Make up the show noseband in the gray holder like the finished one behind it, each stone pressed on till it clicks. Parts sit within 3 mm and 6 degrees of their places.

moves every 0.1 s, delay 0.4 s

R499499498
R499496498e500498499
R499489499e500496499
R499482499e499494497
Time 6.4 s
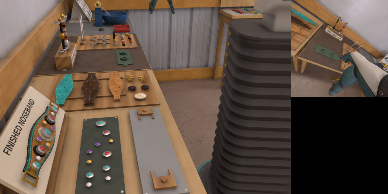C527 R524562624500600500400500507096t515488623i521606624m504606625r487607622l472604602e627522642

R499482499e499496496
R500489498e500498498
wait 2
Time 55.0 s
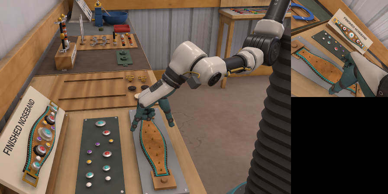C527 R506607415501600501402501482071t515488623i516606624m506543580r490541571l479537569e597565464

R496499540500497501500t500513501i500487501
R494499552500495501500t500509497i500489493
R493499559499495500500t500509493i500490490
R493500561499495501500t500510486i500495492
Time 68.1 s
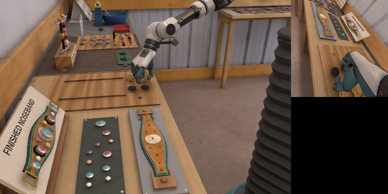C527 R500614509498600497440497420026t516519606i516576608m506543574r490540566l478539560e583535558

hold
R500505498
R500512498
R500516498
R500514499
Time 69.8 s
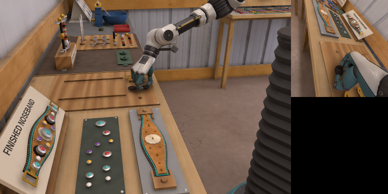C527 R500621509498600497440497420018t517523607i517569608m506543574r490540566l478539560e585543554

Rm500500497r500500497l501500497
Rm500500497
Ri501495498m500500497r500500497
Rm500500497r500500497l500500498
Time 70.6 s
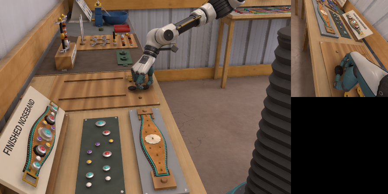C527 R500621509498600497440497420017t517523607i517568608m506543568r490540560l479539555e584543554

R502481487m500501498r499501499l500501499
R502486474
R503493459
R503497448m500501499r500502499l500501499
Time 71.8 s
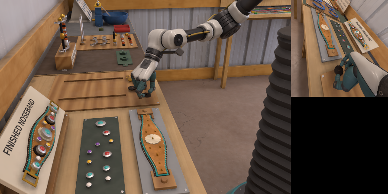C527 R502615475498600497440497420018t517523607i517568608m506545562r490543556l478542551e586560536

R504499443
R503499449
R503499461
R502498475
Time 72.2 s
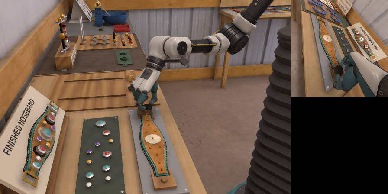C527 R503615449498600497440497420018t517523607i517568608m506545562r490543556l478542551e588570506

R502498489
hold
hold
hold
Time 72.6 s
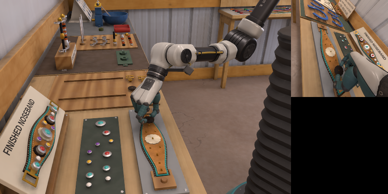C527 R504615433498600498440497420018t517523607i517568608m506545562r490543556l478542551e588570492

hold
hold
R501499501
hold
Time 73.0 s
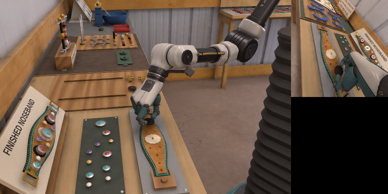C527 R504615432498600497440497420018t517523607i517568608m506545562r490543556l478542551e588569490

hold
hold
hold
hold
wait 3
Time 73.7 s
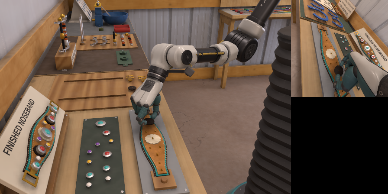C527 R503615432498600497440497420018t517523607i517568608m506545562r490543556l478542551e588569490

R501502500500501500500
R501506500500502500500
R502508500
R502507500
hold
R501500499
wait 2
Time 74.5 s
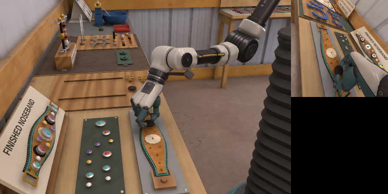C527 R503617432498600497439497421018t517523607i517568608m506545562r490543556l478542551e589570489

hold
Rt499501499i500498499
Rt499500500i500499500
Rt500498500i500502500
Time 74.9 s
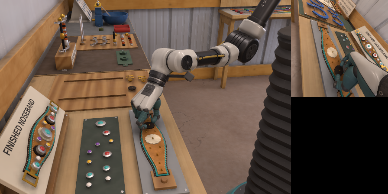C527 R504619432498600497439497421018t517523607i517568608m506545562r490543556l478542551e589570489

Rt500495500i500504500
Rt500494500i499507500m500499503r500499502l500499501
Rt500496500m500499506r500497503l501497503
Rr500499505l500499504
Rm500500506r500499503l500499503
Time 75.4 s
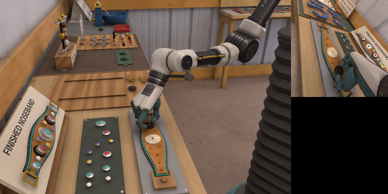C527 R504619432498600497439497421018t516523607i517568608m506545562r490543556l478542551e589570489

Rt500501500m500500506r500501505l500500506
Rr500499505
Rm500500503r500499505
hold
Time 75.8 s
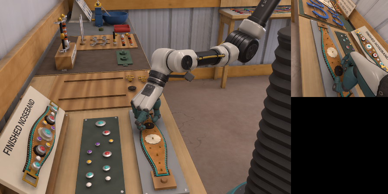C527 R504619432498600497439497421027t517518607i516575608m506544567r490541559l478540553e589570489

R501494500
R501486500
R499482510
R496485527
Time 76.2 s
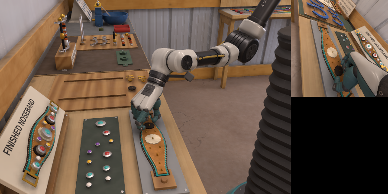C527 R504619432498600497439497421026t517518607i516575608m506544573r490540565l478539559e589570489

R492492544
R489495554
R488497559
R488498560
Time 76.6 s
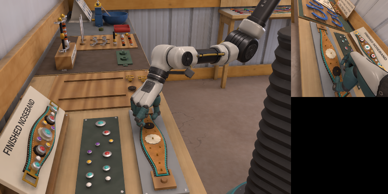C527 R503615434498600497439497421026t517518607i516575608m506544574r490540566l478540559e588570494

R488498560
R488498560500499500500
R488498559
R488498560
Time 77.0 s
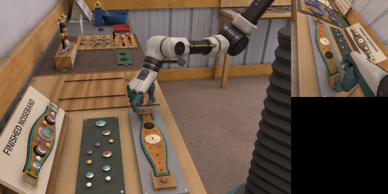C527 R499613453498600497439497421026t517518607i516575608m506544574r490540566l478540559e585568509

R488499560
R488500560
R490501553
R492501542
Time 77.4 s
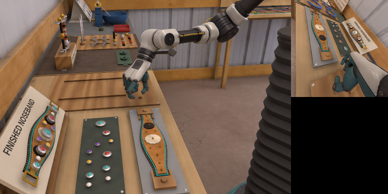C527 R493613479498600497440497420026t517518607i516575608m506544574r490540566l478540559e581557533

R495501527
R498499512
hold
hold
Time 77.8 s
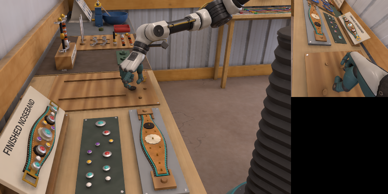C527 R489614500498600497440496420026t517518607i516575608m506544574r490540566l478540559e578548542

hold
hold
hold
R501499498
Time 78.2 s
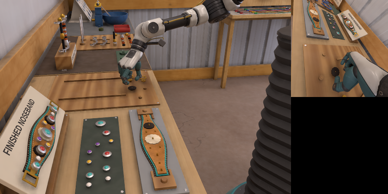C527 R487614507498600497440496420026t517518607i516575608m506544574r490540566l478540559e577546544

hold
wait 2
R500505499
R500512499
R500516498
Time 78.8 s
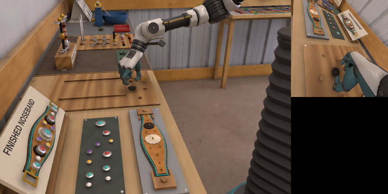C527 R487615507498600497440497420026t517518607i516575608m506544574r490540566l478540559e577546544

R500514498
R501508499
hold
hold
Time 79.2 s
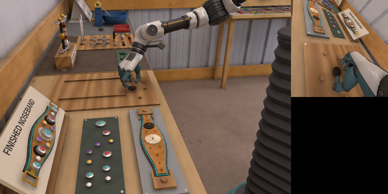C527 R487618507498600497440497420026t517518607i516575608m506544574r490540566l478540559e577547542

Rt500505499i501495500
hold
Ri500495500
Rt500502500i500495500
Rt500497500i500499500
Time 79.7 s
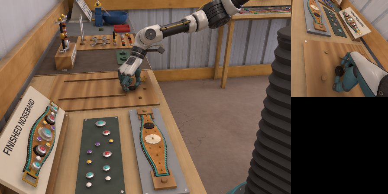C527 R487622506498600497440497420026t517518607i516575608m506544574r490540566l478540559e576550538

Rt500499500i501498499m500500499r500500499l501500499
Rt500502499i501497498m500500497r500500497l501500497
Rt500505499i501495498
Rt500504499i500497499m500500497r500500497
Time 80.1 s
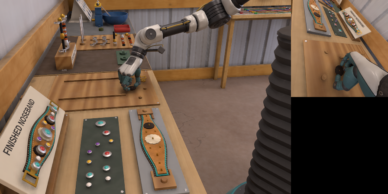C527 R487622507498600497440497420019t517523606i517569608m506544574r490540566l478540559e576550538

Ri500496499m500500497r500500497l500500498
Rm500500497l500500498
Rm500500497r500500497l500501498
Rm500500497l500501498
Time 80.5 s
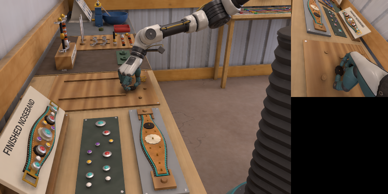C527 R487621506498600497440497420018t517523606i518567607m506544571r490540564l479540557e576550538

hold
R501494499m500500497r500501498l500501498
R501485499
R502479495
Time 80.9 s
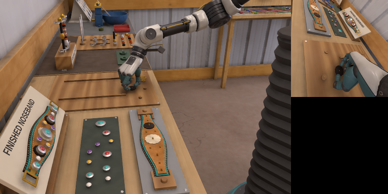C527 R487621507498600497440496420017t517524606i517568607m506544568r490540561l479540555e576550539

R504480487i501494498m500501499r500501499l500500499
R507487473
R509493459
R511498448t499502499m500500499r499501499
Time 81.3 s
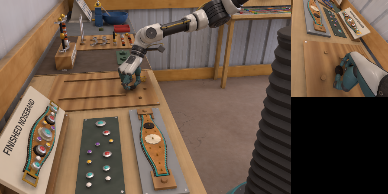C527 R487619507498600497440497420017t517524606i517568607m506544564r490541558l478541552e577549540

R512499443
R512499442500499500500
R512498442
R512499442
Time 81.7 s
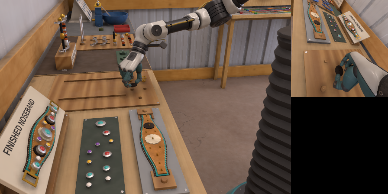C527 R489614498498600497440497420017t517524606i517568608m506545563r490541557l478541552e578550540

R513499442
R513499442
R513499442
R512499443
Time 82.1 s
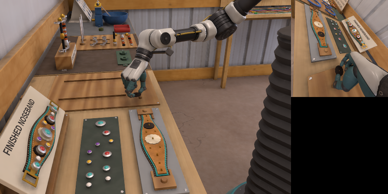C527 R493614475498600497440497420017t517524607i517568608m506545563r490542557l478541551e581560526

R512499443
R512499443
R513499442
R513498442
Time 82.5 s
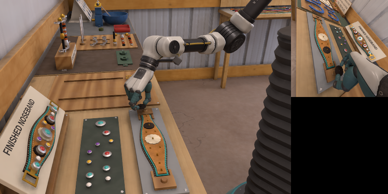C527 R498615452498600497440497420017t517524607i517568608m506545563r490542557l478541551e584567507

R513498442500499501500
R513498444
R513499444
R512498450
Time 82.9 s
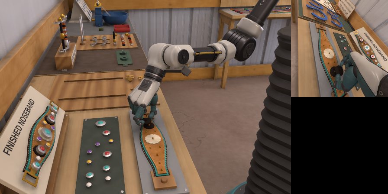C527 R502615430498600497440497420017t517524607i517568608m506545563r490542557l478541551e587568487

R509498459
R506498474
R504498488
hold
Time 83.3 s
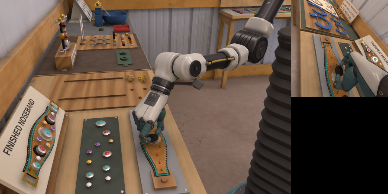C527 R507615407498600497441497419017t517524607i517568608m506545563r490542557l478541551e589563469

hold
hold
hold
hold
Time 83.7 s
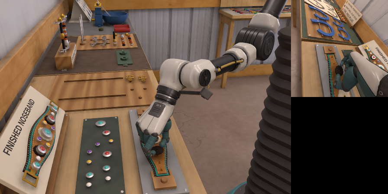C527 R509615395498600498441497419017t517524607i517568608m506545563r490542557l478541551e589559460

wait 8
R501503500500499500500
R501507500t498502499r500501499
R501508500
R501506500
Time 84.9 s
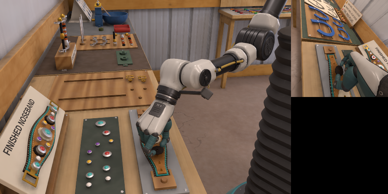C527 R509615395498600497441496419017t517524607i517568608m506545563r490542557l478541551e589559460

hold
hold
R501498500
hold
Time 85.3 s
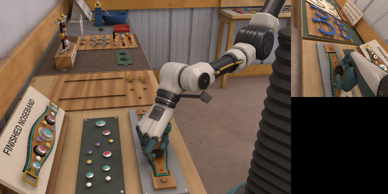C527 R509618395498600497442497419017t516524607i517568608m506545563r490543556l478541551e589558460

hold
Rt500501499i501497499
Rt501500500i500499500
Rt500498500i500502500
Rt499495501i499504500
Rt497493501i499508500m500499503r500499502l500500502
Rt499496500i499506500m500499507r500500504l500499504
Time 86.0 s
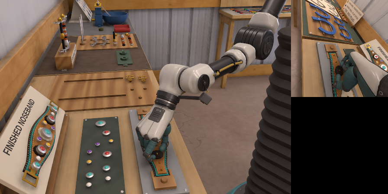C527 R509619395498600497442496419017t516524607i517568608m506545563r490543556l478541551e588558460

Rt501499499m500498507r500499504l500499503
Rm500499507r500498506l501498505
Rm500500505
Rr500499504l501499504
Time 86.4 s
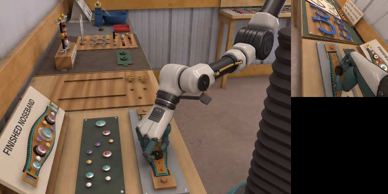C527 R509619395498600497442496419025t515518608i516574608m506544564r490542557l478541552e588558460

Rm500501502
Rr500500502
R501494500
R501486500
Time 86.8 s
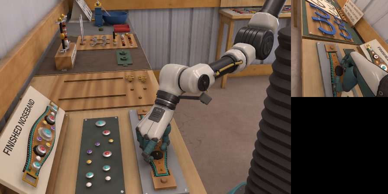C527 R509619395498600497442496419026t516518607i516576608m506543572r490540563l478539557e588558460

R501482509500501500500
R500485524500503500500
R498491540500506500500
R496495551500508500500
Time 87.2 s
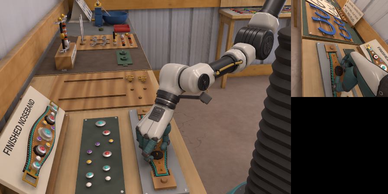C527 R509618395498600497442497419026t516518607i516576608m506544574r490540566l479539559e588558460

R496497556500509500500
R496498558500509500500
R497498557500509500500
R497498557501509499500
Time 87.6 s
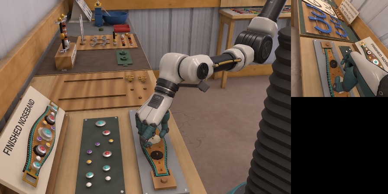C527 R508613408497600497436496423026t516518607i516576608m506544574r490540566l479539559e591565470

R496497556501509500500
R496497556500508500500
R496498557500508500500
R496497557500509500500
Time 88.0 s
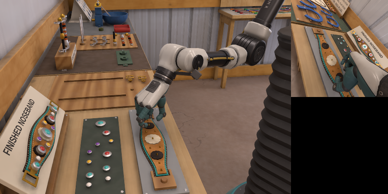C527 R506613429497600497428496431026t516518607i516576608m506544574r490540566l479539559e593571483

R496497557500509500500
R496497557500509500500
R496498557500509500500
R496498557500509500500
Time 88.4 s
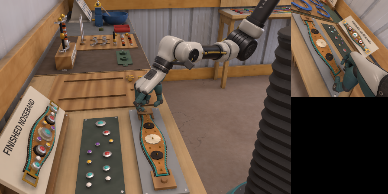C527 R504613454497600498419496441026t516518607i516576608m506544574r490540566l479539559e594572509

R496498557501509500500
R496497556501509500500
R496498556500509500500
R496498556500509500500
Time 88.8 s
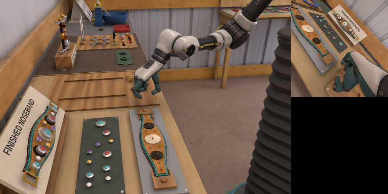C527 R502612477497600498413496451026t516518607i516576608m506544574r490540566l479539559e593565532

R496498557500509500500
R495498557500509500500
R495498557500509500500
R496497556500509500500
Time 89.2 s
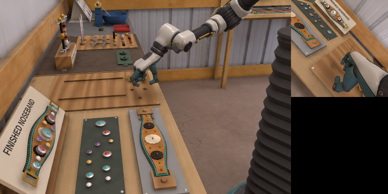C527 R500612497497600498408496461026t516518607i516576608m506544574r490540566l479539559e592555548

R497497548501508500500
R498497538501506500500
R499497524500504500500
R500497511
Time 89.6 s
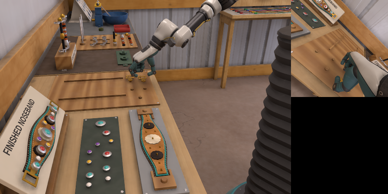C527 R498612520496600499404496472026t516518607i516576608m506544574r490540566l479539559e589535563

R501497502500501500500
hold
hold
R502498500
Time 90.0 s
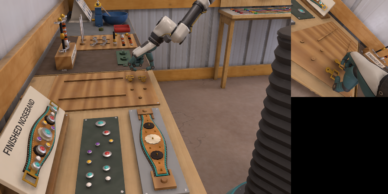C527 R497611533496600499402496479026t516518607i516576608m506544574r490540566l479539559e585521567

hold
hold
hold
hold
hold
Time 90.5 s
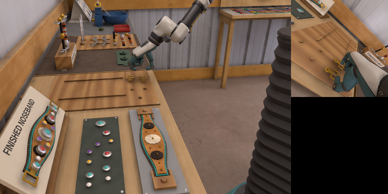C527 R497611534496600499402496480026t516518607i516576608m506544574r490540566l479539559e584520567

hold
R503505498500501500500
R504512497500502500500
R504517496500502500500
R503516497
R502514498
R502511499
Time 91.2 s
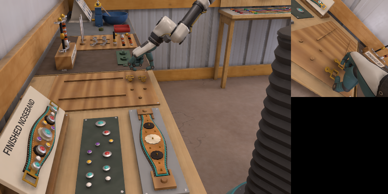C527 R497613534497600499402496481026t516518607i516576608m506544574r490540566l479539559e587526566

R501506499
hold
hold
Rt501505500i501495500
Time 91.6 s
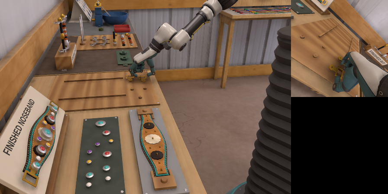C527 R498619533497600499402497482026t516518607i516576608m506544574r490540566l479539559e591536564

hold
Rt500504500i500495500
Ri501495500
Ri501495500
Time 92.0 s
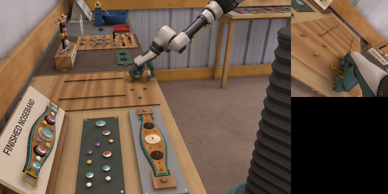C527 R498621533497600499402496482026t516518607i516576608m506544574r490540566l479539559e592539562

Rt499498499i500499499
Rt500501499i500498498m500500498r500500498l500500499
Rm500500497r500500497l501500497
Rt501504499i501496499m500500497
